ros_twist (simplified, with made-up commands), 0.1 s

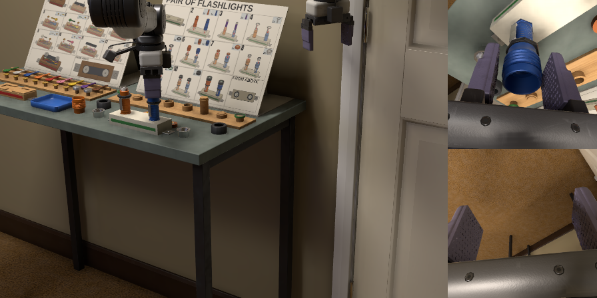R 103 -250 207, 0 -3 -100, 4 -100 3, 94. L 192 172 104, -1 -1 -100, 98 -22 0, 45. Base. Camera -1505 541 609, 89 -29 -36, -31 -95 -1

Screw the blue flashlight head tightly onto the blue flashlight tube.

right_twist: {linear: {x: 0.000, y: 0.000, z: 0.000}, angular: {x: 0.00, y: 0.00, z: 0.00}}
right_gripper: {position: 0.094}
left_twist: {linear: {x: 0.000, y: 0.000, z: 0.000}, angular: {x: 0.02, y: -0.01, z: 2.08}}
left_gripper: {position: 0.045}
cmd_vel: {linear: {x: 0.000, y: 0.000}, angular: {z: 0.00}}
